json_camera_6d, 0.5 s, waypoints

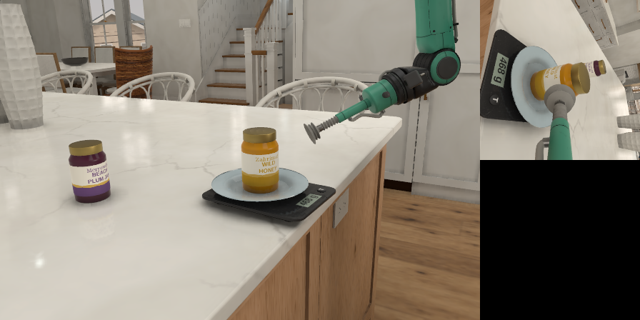R 133 -50 806, -88 47 0, -47 -88 -7, 40. Camera 1247, -3 -95 -30
{"arm": {"position": [0.133, -0.050, 0.806], "rotation": [0.031, 0.062, -0.998, -0.469, -0.881, -0.069], "gripper": 0.040}}

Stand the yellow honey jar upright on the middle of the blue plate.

{"arm": {"position": [0.171, -0.094, 0.798], "rotation": [-0.019, 0.091, -0.996, -0.654, -0.755, -0.057], "gripper": 0.040}}
